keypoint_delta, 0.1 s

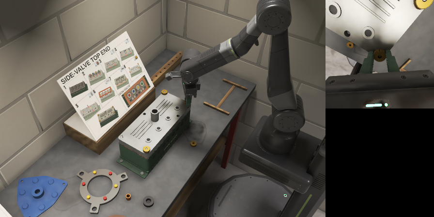R 115 991 1015, 0 100 0, -10 0 100, 27. Base. Camera 1149, 0 71 70, 100 0 0

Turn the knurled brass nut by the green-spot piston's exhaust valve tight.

R500500500496501527505501473 B500500500
